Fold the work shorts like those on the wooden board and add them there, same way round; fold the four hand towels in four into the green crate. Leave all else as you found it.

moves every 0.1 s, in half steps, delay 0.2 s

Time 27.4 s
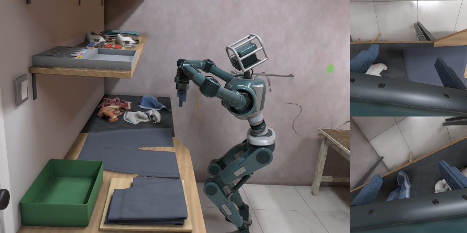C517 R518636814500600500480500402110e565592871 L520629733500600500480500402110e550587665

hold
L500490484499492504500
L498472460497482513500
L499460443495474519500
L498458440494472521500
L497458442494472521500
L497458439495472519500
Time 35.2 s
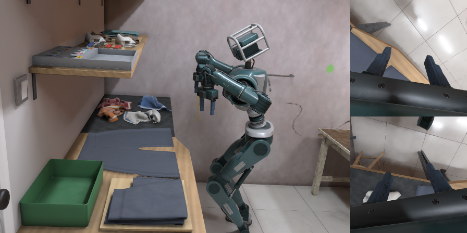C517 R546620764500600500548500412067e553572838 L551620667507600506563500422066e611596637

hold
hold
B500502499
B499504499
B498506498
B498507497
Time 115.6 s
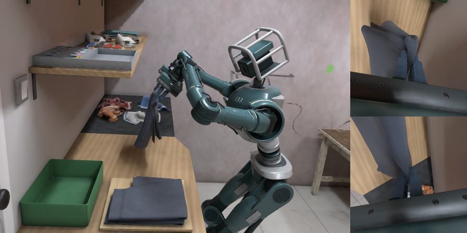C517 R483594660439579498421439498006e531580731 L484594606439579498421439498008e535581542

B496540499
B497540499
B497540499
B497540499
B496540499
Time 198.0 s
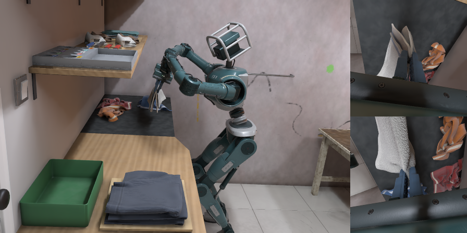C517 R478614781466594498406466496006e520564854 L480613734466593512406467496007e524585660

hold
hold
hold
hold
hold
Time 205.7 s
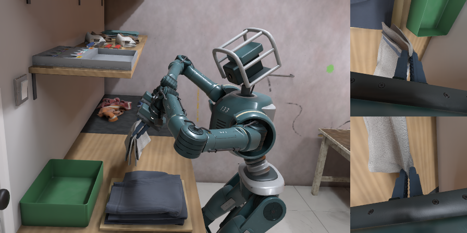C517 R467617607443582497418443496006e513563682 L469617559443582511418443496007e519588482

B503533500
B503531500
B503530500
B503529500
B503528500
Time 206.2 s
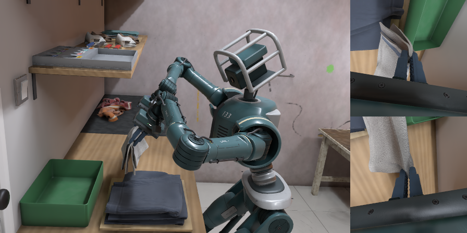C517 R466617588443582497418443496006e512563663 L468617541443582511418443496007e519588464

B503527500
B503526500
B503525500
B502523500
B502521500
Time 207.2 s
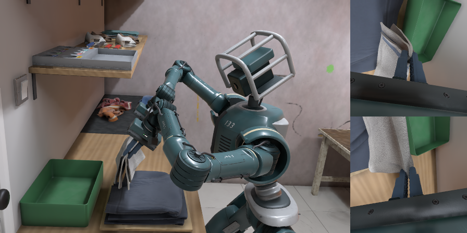C517 R465617561443582497418443496006e511563636 L467617514443582511418443496007e517588436

B501513500
B502512500
B501510500
B501508500
B501507500
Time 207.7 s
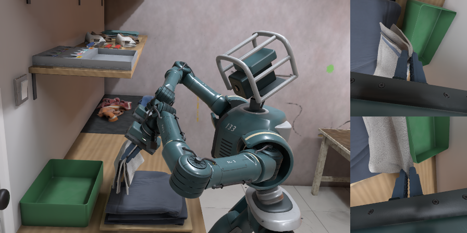C517 R465617554443582497418443496006e511563628 L467617506443582511418443496007e517588429

B501505500
B500504500
hold
hold
hold
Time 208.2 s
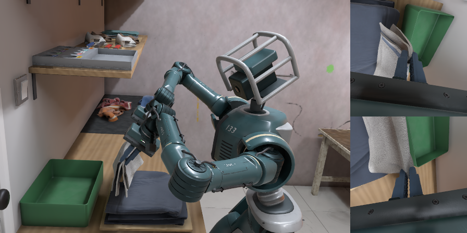C517 R465617550443582497418443496006e510563625 L466617502443582511418443496007e517588425

hold
R500500500500500500500
hold
hold
hold
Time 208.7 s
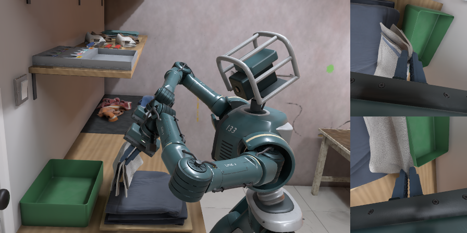C517 R465617550443582497418443496006e510563625 L467617502443582511418443496007e517588425

hold
hold
hold
hold
hold
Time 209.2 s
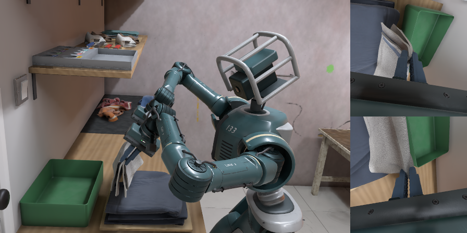C517 R465617550443582497418443496006e510563625 L467617502443582511418443496007e517588425

hold
hold
hold
R459498501499500507500 L459498501499500507500
R417496499500500513500 L417496499499500514500
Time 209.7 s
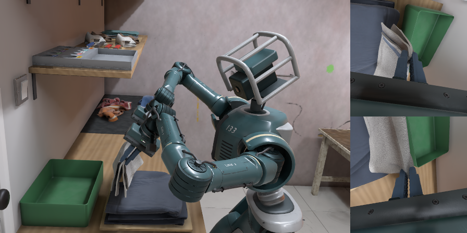C517 R465617550443582497418443496006e510563625 L467617502443582511418443496007e517588425

R399498499499502514500 L400500498498502516500
R400496501499502517500 L402496499498502516500
R403494500499500517500e483512479 L403494500499500517500
R400496501499500517500e483512476 L402496499499500517500
R400496501499500517500e481516475 L401496496499500517500
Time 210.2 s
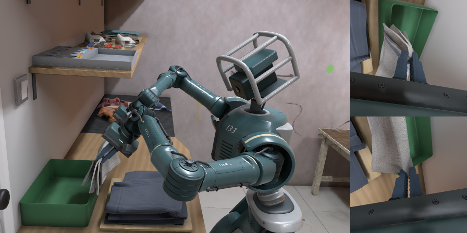C517 R443617550434575497425434497006e506567622 L445616502435575511425435497007e513591429

R404496499499500517500 L404496499499502517500
R417504499499500517500 L420502498499502517500e485504526
R431512497499500514500 L432512495498500516500e487508520
R438516498500500513500 L438514495499500514500
R441516497500500513500 L440516499500500513500
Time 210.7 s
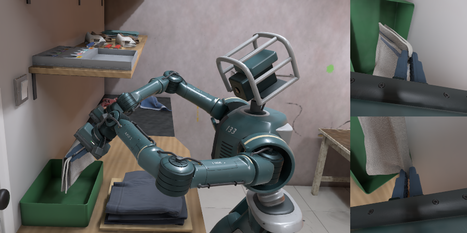C517 R418617550425566497434425497006e501572615 L420617502425565511434425497007e508593437

R441522497499500512500 L440520496499500514500
R438516498497500513500 L440516496499500514500
R440516496499500514500 L441516497500500513500
R443518498500500513500 L444518497499500512500
R458526498500500510500 L458524498498500509500
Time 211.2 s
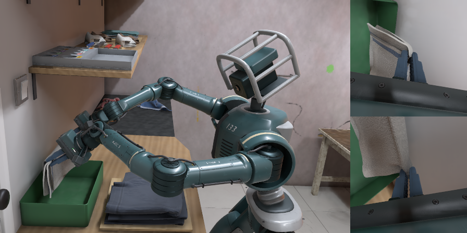C517 R402621549418557496443418498006e496578608 L404621501418556511443418498007e504598444

R476534499 L477532500499500507500
R484538500499500504500 L486538499
R486538499499500504500 L486538499499500504500
R486538499 L483538499499500504500
R486534499500500503500 L486534499
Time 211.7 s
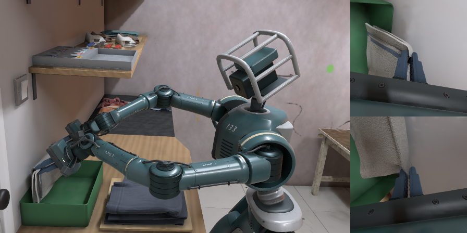C517 R393630549415552496448414498006e493586602 L395630501415552510448415498007e502603449

R493522499 L493522499500500503500
R497506500500500503500
hold
hold
hold
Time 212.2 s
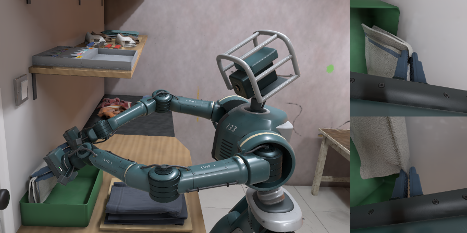C517 R391636549414550496450414498006e492591600 L393636501414550510450413498007e502607452

hold
hold
hold
hold
hold
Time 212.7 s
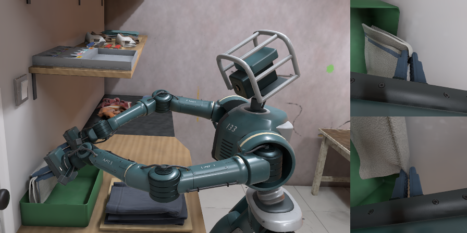C517 R391636549414550496450414498006e492591600 L393636501414550510450414498007e502607452

hold
hold
hold
hold
hold
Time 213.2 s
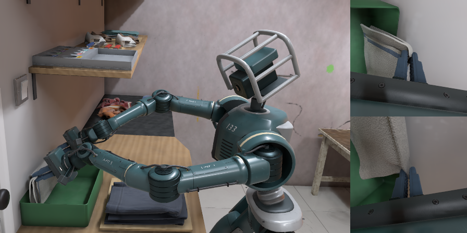C517 R391636549414550496450414498006e492591600 L393636501414550510450414498007e502607452

hold
hold
hold
hold
hold
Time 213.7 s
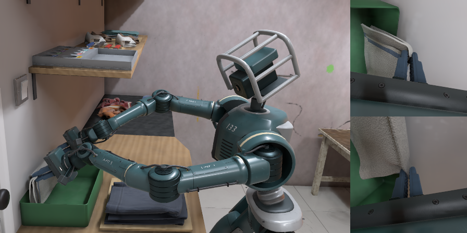C517 R391636549414550496450414498006e492591600 L393636501414550510450414498007e502607452

R497510500 L496510499
R494520501 L494518498
R493524499 L493524499
R494520501 L494522498
R502522501 L503522500
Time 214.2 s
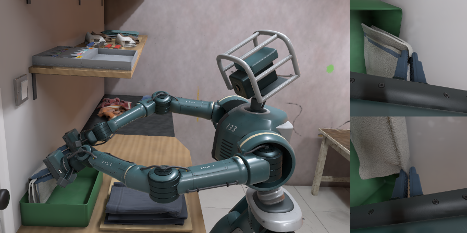C517 R390638549414550496450414498006e492592599 L392638501414550510450414498007e502608452

R509522502 L509522502
R512522501 L512522501
R514522501 L513520500
R519516502500500497500 L518516499501498498500
R524508501499500494500 L524510501502498494500
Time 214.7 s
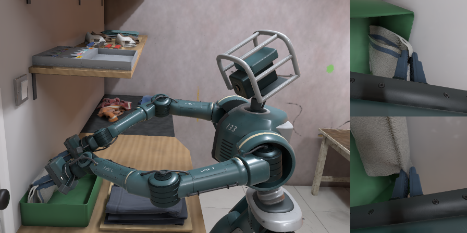C517 R391644549414550496450413498006e492595599 L393644501414550510450413498007e502611452

R526504503501500493500 L527504501501500493500
R526506503501500493500 L526504500499500492500
R527506501501500493500 L526506500501500493500
R526506503502500491500 L526508500501500493500
R524508501501500488500 L524510501500500487500
